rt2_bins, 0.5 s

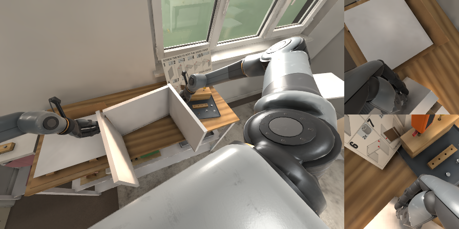R 568 -304 906, 24 77 -59, 14 -63 -77, 0, tips 16 43 121, 24 54 125, 6 52 125, -13 56 121. L 548 141 997, 13 -80 -59, -24 -60 76, 0, tips 16 -43 121, 24 -54 125, 6 -51 125, -13 -51 121. Base. Head -29 55. Camera 113 -34 1516, 50 -27 -82, -48 -88 0

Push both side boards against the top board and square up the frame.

0 128 128 128 128 128 128 254 128 128 128 128 128 128 128 128 128 128 128 128 128 122 128 128 128 128 255 128 128 128 128 128 128 128 128 128 128 128 128 128 128 128 128 128
